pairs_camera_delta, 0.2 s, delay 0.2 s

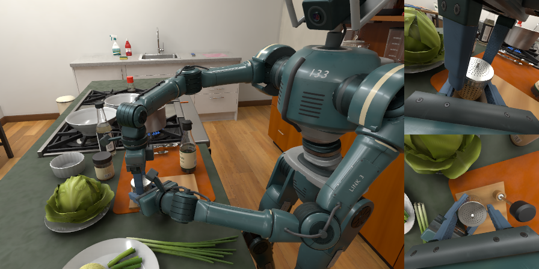R -179 138 728, 0 90 44, -14 -44 89, 69. L -181 171 750, -66 -1 75, 71 -31 63, 54. Base. Camera 513, -1 -90 -44

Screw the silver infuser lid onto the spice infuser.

R: position x=+0 y=+0 z=+0 rotation rx=+0.0 ry=+0.1 rz=+0.1 grip=-21 | L: position x=+0 y=+0 z=+0 grip=-14 | base forward=+0 left=+0 turn_left=+0.0
